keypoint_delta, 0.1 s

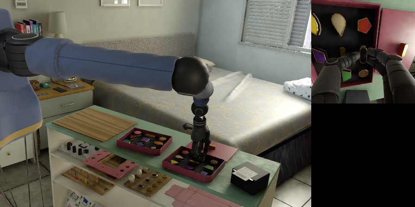R 250 750 1338, 11 98 16, 57 -20 80, 17, tips 0 -20 177, 15 19 178, -15 21 178. Base. Camera 798, 2 35 94, 100 -5 0

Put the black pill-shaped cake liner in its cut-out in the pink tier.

R500503500509498513491504489t500506498i500494498m500496499 B500500500
